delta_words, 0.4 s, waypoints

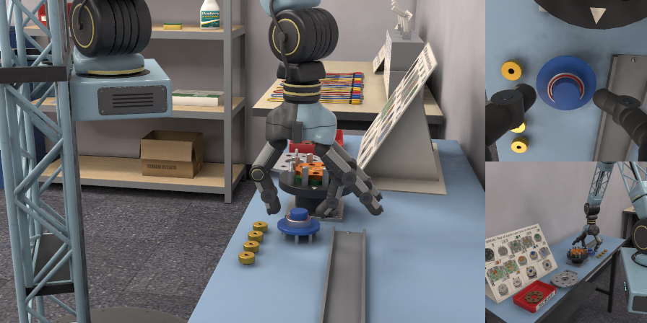R 95 365 987, 0 100 0, 98 0 -19, 58, tips 0 -43 176, 30 124 157, 0 38 178, -30 124 157. Camera 426, 0 28 96, 100 0 0

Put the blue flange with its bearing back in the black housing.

R down 4 tipaway 0 close 17t500506500i500500500m500493499r500500501
